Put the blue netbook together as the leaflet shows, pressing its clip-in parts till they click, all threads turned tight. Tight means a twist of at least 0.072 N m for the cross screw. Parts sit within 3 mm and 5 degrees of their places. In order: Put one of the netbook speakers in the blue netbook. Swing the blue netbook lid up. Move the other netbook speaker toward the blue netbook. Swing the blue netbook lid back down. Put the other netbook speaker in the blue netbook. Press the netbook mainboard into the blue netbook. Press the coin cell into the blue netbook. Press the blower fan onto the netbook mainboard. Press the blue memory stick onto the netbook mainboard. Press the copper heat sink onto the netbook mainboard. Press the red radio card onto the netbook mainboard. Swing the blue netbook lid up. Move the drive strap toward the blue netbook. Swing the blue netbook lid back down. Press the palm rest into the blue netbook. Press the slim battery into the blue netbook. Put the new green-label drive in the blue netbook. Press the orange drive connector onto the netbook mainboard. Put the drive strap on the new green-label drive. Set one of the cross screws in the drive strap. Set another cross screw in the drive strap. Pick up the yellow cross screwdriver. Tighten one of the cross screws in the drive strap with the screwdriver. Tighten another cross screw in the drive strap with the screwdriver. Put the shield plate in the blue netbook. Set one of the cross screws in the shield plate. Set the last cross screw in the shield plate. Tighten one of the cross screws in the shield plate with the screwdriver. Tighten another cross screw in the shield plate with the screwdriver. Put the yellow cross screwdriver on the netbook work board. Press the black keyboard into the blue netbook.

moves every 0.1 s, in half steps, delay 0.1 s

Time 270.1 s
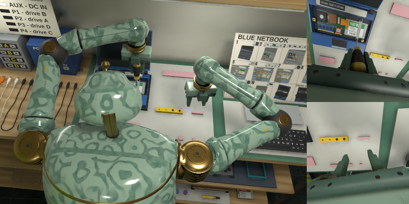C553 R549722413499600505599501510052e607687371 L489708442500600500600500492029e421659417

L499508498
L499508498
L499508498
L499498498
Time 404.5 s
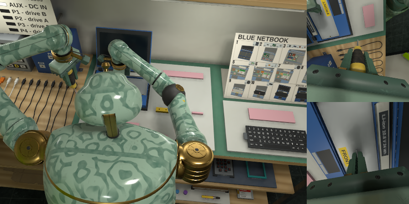C553 R468744455498600500507501600003e525707412 L427700421500600500451500413029e361664396

R499504498499498503500
hold
hold
R497504499500500500500
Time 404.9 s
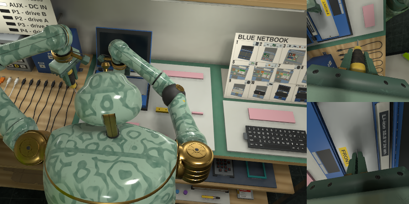C553 R468744455498600500507501600003e525707412 L427700421500600500451500413029e361664396

R499504498
hold
R500502500
hold
R501504497
R501504496
R499504496
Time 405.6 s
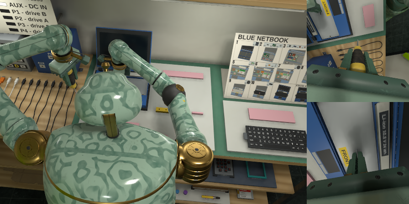C553 R468744455498600500507500600003e525707412 L427700421500600500451500413029e361664396

R497502499
hold
R497504499
hold
R496504501
R499502503
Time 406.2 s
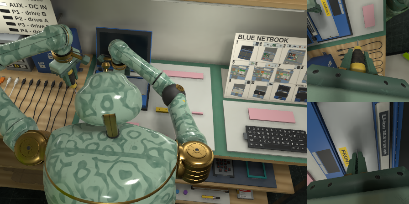C553 R468744455498600500507500600003e525707412 L427700421500600500450500413029e362664396

R501504502
R503504503
R505504503
R507504502
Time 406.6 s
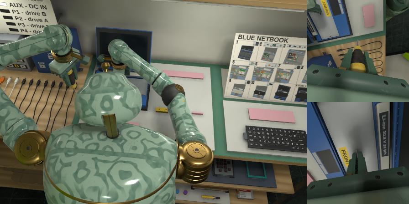C553 R468744455498600499507501600003e525707412 L427700421500600500451501413029e361664396

R506504500
R506504500
R508504500
R508504498
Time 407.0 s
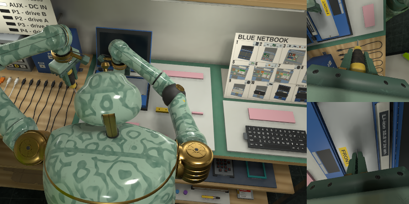C553 R468744455498600499507501600003e526707413 L427700421500600500451500413029e361664396

R505504496
R503504497
R501504497499502498500
R497504499
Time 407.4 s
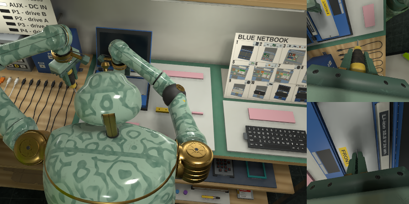C553 R468744455497600500507500600003e526707413 L427700421500600500451500413029e361664396

R496504499
R496504499499500498500
R496504501499498498500
R496504501500496500500
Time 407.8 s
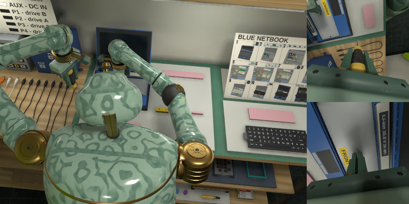C553 R468744455498600500507501600003e525707412 L427700421500600500450500413029e362664396

R498502501
R499502498
R496504499
hold
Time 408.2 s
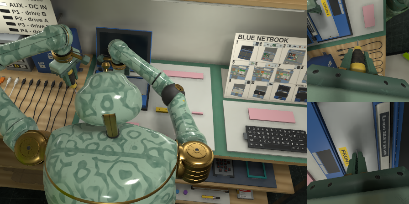C553 R468744455498600500506501600003e525707412 L427700421500600500451500413029e362664396

R494502500
hold
R492504500
R498500501500500500500
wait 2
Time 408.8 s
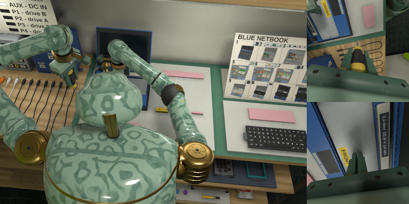C553 R468744455498600499506501600003e524706412 L427700421500600500451500413029e362664396

hold
hold
R500500500500500500500
hold
hold
hold
R500498500
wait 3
R500498500500500500510
R500500500500500500509
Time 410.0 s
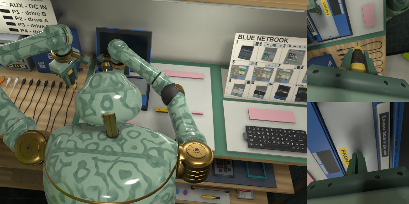C553 R468744455498600499507501600003e524706412 L427700421500600500451500413029e361664396

hold
hold
hold
R499496498
R499492498
